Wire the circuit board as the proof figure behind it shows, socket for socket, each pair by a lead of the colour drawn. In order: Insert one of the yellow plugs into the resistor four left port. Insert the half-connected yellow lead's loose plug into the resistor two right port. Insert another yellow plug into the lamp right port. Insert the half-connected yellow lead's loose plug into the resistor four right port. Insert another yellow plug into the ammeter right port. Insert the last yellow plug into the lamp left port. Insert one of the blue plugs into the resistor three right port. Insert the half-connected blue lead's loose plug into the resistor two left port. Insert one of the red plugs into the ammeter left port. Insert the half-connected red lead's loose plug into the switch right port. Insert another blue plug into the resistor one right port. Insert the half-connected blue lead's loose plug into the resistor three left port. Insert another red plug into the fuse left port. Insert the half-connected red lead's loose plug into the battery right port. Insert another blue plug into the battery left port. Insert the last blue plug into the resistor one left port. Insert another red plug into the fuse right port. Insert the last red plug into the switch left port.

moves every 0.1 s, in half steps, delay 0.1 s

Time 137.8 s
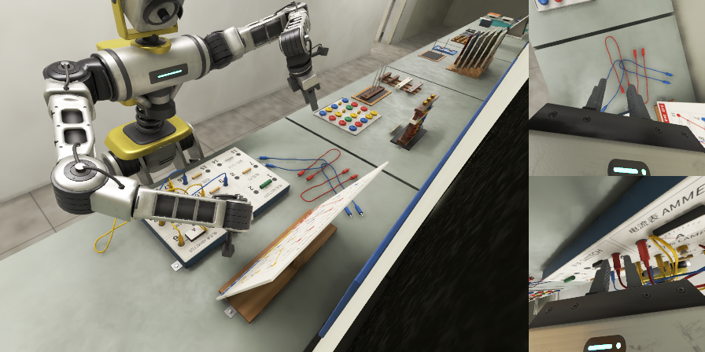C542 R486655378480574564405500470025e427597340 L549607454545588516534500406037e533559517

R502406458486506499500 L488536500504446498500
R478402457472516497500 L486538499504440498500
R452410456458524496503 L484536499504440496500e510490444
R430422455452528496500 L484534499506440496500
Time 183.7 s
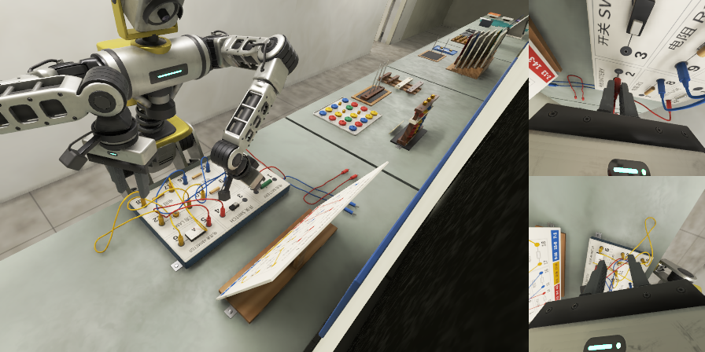C542 R444610350500600500402500521038e375569336 L509651404539582542426500568011e515564433

L500510500
L500510500
L500512500
L500512500
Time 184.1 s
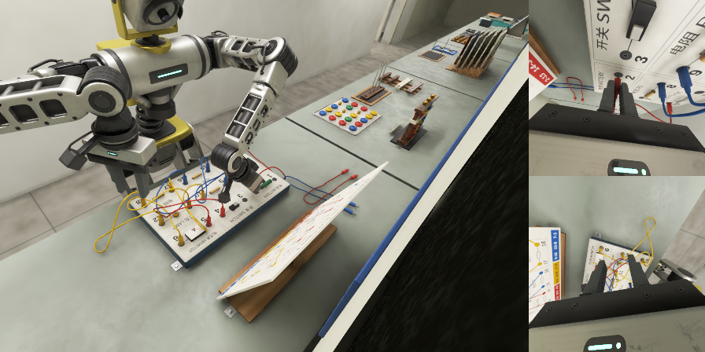C542 R444610350500600500402500521038e375569336 L509653404539582542426500568011e515565433

L500514500e506516500
L500514500e510520502
L500516500e510526500
L500522500
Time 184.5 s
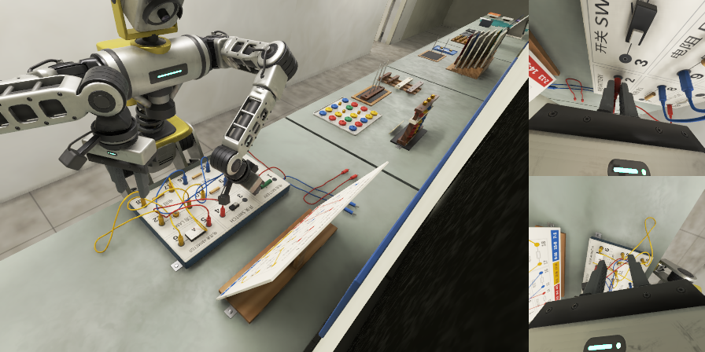C542 R444610350500600500402500521038e375569336 L509655404539582542426500568011e516568433

L500526500
L502502498500500500500
L500496498498500502500
hold
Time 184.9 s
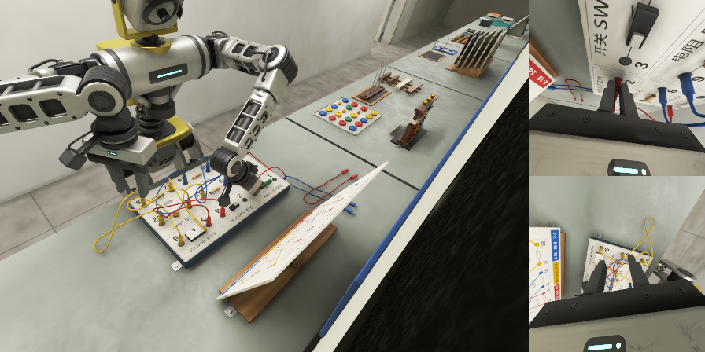C542 R444610350500600500402500521038e375569336 L509656404540581543426500568011e516570432

hold
hold
hold
L498494498
L498504498
